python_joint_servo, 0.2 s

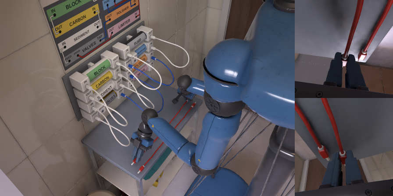R joints -12 -5 102 -26 -96 102, 415 -241 780, 8 -42 -90, 99 -3 10, 13. L joints -14 -2 97 -31 -100 98, 418 245 782, 2 51 -86, -100 4 0, 13. Torso joints 683. Base. Camera -63 728 1831, 45 -56 -70, -81 -59 -5
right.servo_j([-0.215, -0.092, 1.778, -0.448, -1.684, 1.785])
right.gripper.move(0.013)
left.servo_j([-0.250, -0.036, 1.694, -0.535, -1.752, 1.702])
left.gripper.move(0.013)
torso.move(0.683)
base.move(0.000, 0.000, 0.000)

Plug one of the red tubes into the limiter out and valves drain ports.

right.servo_j([-0.196, -0.180, 1.907, -0.468, -1.511, 1.681])
right.gripper.move(0.000)
left.servo_j([-0.308, -0.093, 1.862, -0.573, -1.821, 1.558])
left.gripper.move(0.000)
